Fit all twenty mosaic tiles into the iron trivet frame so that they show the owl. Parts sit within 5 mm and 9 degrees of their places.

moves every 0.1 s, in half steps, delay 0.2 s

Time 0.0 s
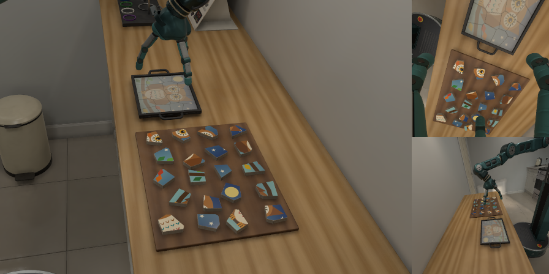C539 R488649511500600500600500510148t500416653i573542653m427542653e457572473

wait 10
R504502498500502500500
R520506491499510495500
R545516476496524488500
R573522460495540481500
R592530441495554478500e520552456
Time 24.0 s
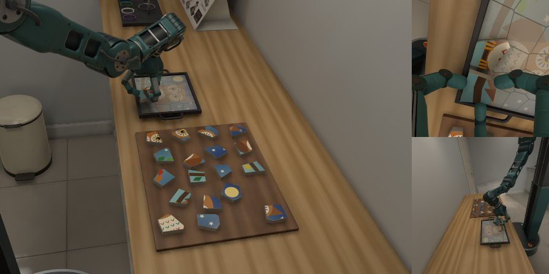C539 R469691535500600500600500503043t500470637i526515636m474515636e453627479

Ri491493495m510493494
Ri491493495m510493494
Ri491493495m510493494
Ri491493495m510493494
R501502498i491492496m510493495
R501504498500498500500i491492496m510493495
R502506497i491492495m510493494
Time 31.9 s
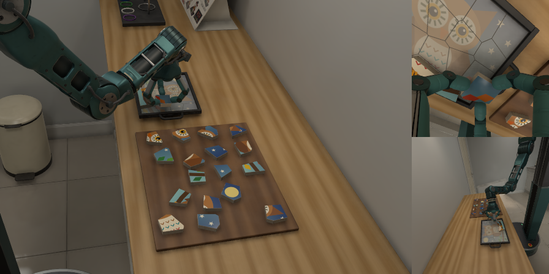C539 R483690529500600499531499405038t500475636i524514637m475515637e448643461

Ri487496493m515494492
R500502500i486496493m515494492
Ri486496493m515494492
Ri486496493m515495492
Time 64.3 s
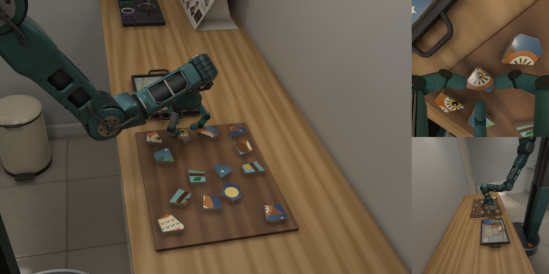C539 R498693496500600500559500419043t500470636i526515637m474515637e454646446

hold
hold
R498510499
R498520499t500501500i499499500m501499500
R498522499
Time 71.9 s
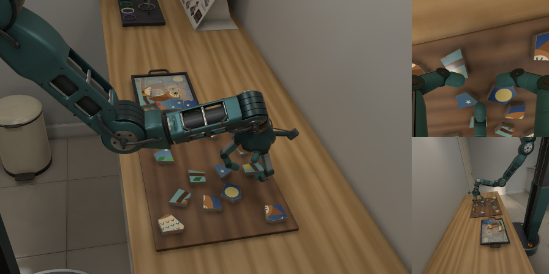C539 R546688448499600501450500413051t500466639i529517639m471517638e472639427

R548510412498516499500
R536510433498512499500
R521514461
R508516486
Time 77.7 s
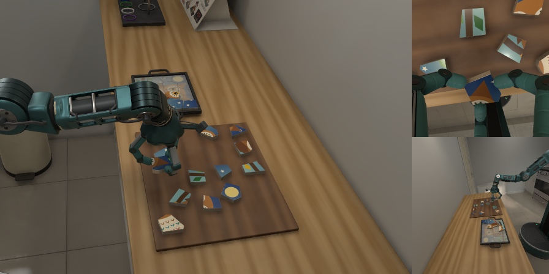C539 R486683457500600500459500409045t500469637i526515637m473516637e413630433

Rm510492494 B502500582
Rm510492494 B502500583
Rm510492494 B502500584
Rm510492494 B502500583
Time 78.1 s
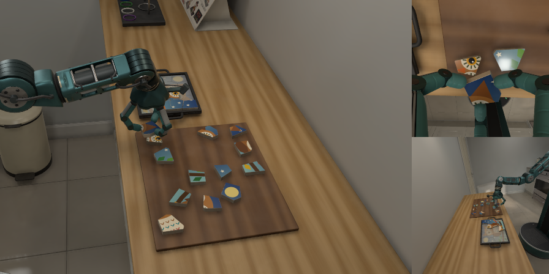C539 R472683492500600500482500402045t500469637i526515637m473516637e407630452

Rm510492494 B502500581
Rm510492494 B502500578
Rm510492494 B502500574
Ri491494496m510492494 B502500569
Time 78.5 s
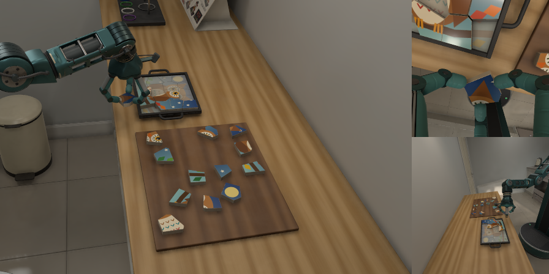C539 R453683521500600500503500400045t500469637i526515637m473516637e400630465

Rm510492494 B502500562
Ri491494496m510491494 B502500554
R501500498i491494496m510491494 B501500546
Ri491494496m510491494 B501500538
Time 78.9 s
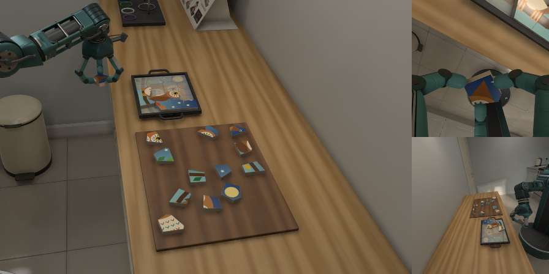C539 R427683546500600500525500403045t500469637i526515637m473516637e386630481

Ri491494496m510491494 B501500529
R501498498i491494496m510491494 B501500519
Ri491494496m510491494 B500500509
R504500498i491494496m510491494 B504500499
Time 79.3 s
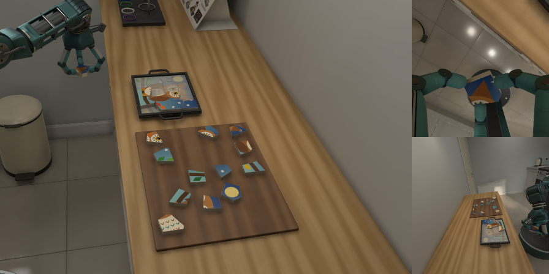C539 R414683555500600500535500406045t500469637i526515637m473516637e380630486

Ri491494496m510491494 B512500491
Ri491494496m510491494 B524500483
Ri491494496m510491494 B535499476
R505504508499502502500i491494496m510491494 B545499469
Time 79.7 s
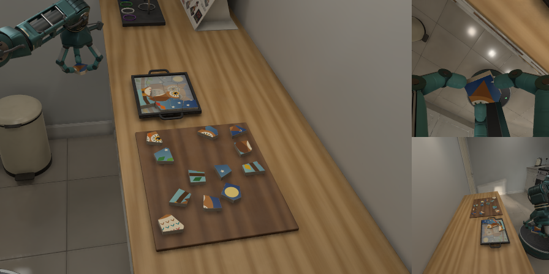C539 R416683556500600500534500406045t500469637i526515637m473516637e384630489

R506504506i491494496m510491494 B554498464
Ri491494496m510491494 B561498459
R503502499500500500500i491494496m510491494 B565498456
R503500499i491494496m510491494 B567497455
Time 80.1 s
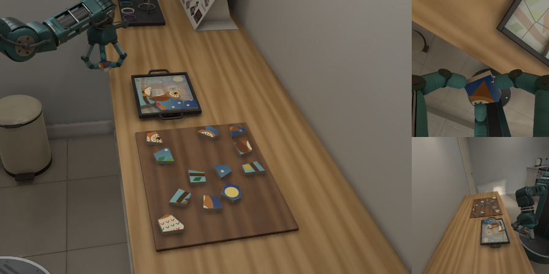C539 R439683566500600500524500403045t500469637i526515637m473516637e402630502

Ri491494496m510491494 B568497453
Ri491494496m510491494 B567497454
Ri491494496m510491494 B563498458
Ri491494496m510491494 B557498461
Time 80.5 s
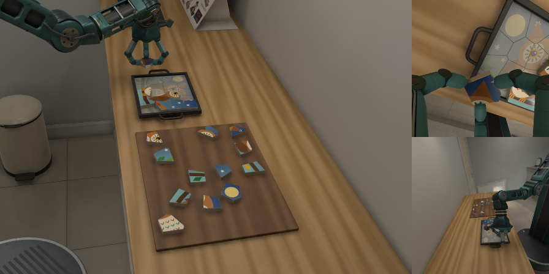C539 R469683574500600500513500401045t500469637i526515637m473516637e421630513

Ri491494496m510491494 B550498465
Ri491494496m510491494 B542498471
Ri491494496m510491494 B531499480
Ri491494496m510491494 B520499488
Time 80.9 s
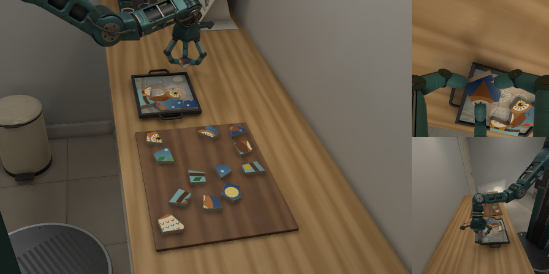C539 R502684579500600500500500400045t500469637i526515637m473516637e448630525

R493496500i491494496m510491494 B509500494
Ri491494496m510491494
Ri491494496m510490494
Ri491494496m510490494
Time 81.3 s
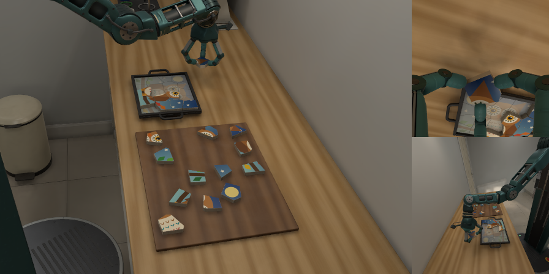C539 R510684580499600500497500400045t500469637i526515637m473516637e453630528

Ri491494496m510490494
Ri491494496m510490494
Ri492494496m510490494
Ri492494496m510490494
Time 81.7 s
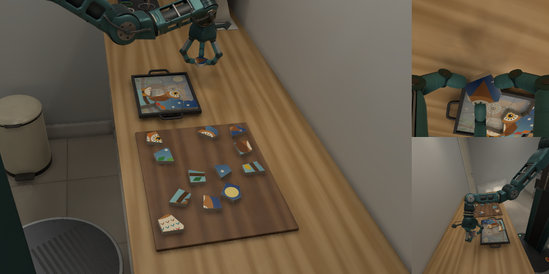C539 R510683579500600500496500400045t500469637i526515637m473516637e453630528

Ri492494496m510490494
Ri492494496m510490494
Ri492494496m510490494
R499502497500502500500i492494496m510490494
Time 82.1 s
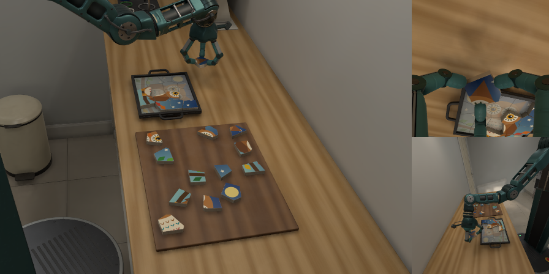C539 R510683579500600500496500400045t500469637i526515637m473516637e453630528

R496502491500506500500i492494496m510490493
R493504477500512500500i492494496m510490493
R488506462500520500500i492494496m510490493
R481510442500532500500i492494496m510490494
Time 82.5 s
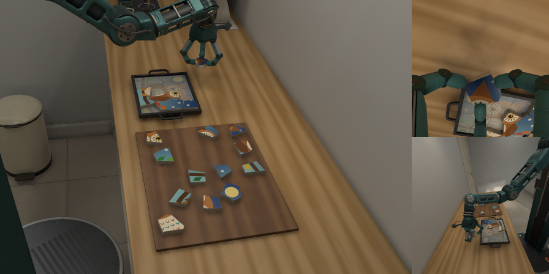C539 R510684579500600500494500400045t500469637i526515637m473516637e452631527

R475514417500544500500i492494496m510490494
R470518402500554500500i492494496m510490494
R468520399500556500500i492494496m510490493
R472518411498552499500i492494496m510490493
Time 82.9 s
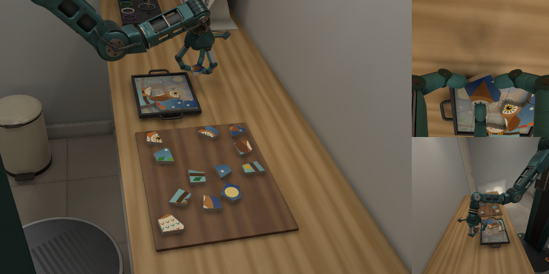C539 R506686564500600500468500405045t500469637i526515637m473516637e441644516

R479514431497540501500i492494497m510490494
R487514457499526502500i492494497m510490494
R494516482500512500500i492494496m510490493
R498514496i492494496m510490494
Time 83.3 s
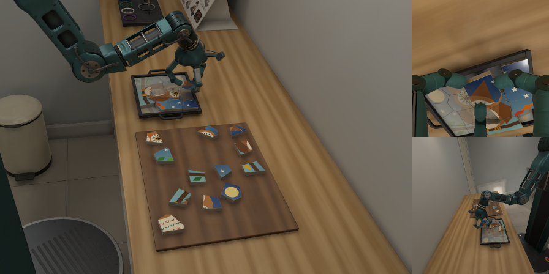C539 R500690546500600500438500422045t500469637i526515637m473516637e430651508

R500508500i492494496m510490494
Ri492494496m510490494
Ri492494496m510490494
Rt500509496i492494496m510490494
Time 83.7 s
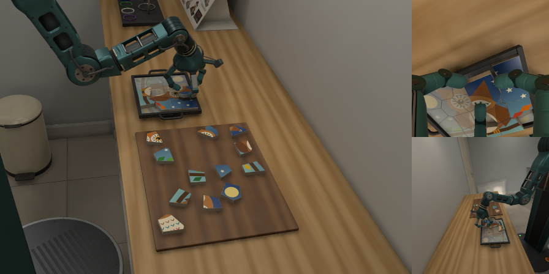C539 R500692545500600500435500424045t500469637i526515638m473516637e429651507

Ri492494496m510490494
Ri492494496m510490494
R500502500i492494496m510490494
R502504501500504500500i492494496m510490494
R502506501i492494496m510490494
R500510500i492494496m510490494
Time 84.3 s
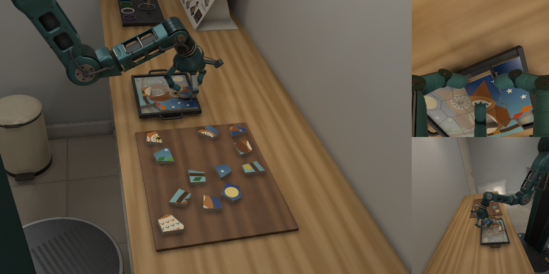C539 R500693545500600500435500424045t500469637i526515638m473516637e429651507

R498512499i492494496m510490494
R498510499i492494496m510490494
R498506499497500501500i492494496m510490494
R500504500494500506500i492494496m510490494
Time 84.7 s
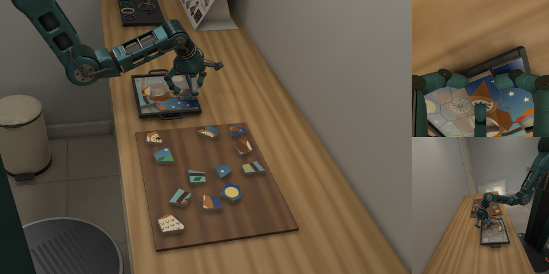C539 R500695545500600500434500425045t500469637i526515638m473516637e429651507

R503502499491500506500i492494496m510490494
R503502499491500506500i492494496m510490494
R503502499494500506500t500505498i495496498m506494497
Rt500501500i499500500m501499500
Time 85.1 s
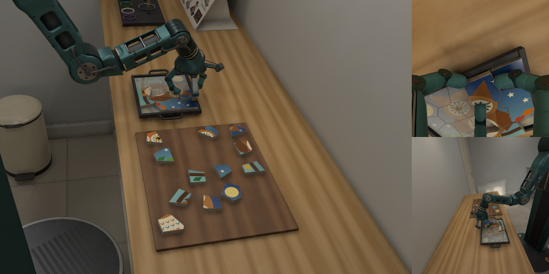C539 R500695545496600495434494425045t500469637i526515638m473516637e431650509

R500502500t500499501i501500500m499500500
R500502500t500499502i502501500m499501500
Rt500498502m499501500
Rt500499501
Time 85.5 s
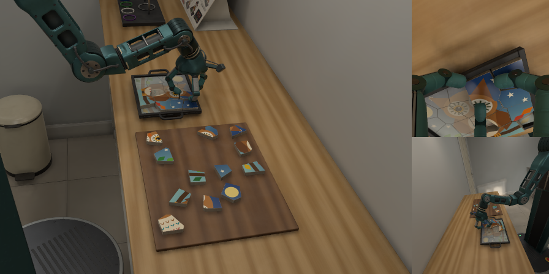C539 R500696545495600494434492425046t500468638i527515637m472516637e432649509

Rt500500499i502501501
Rt500501499i502501501m498501501
Ri503501501
R500496500
R500486500
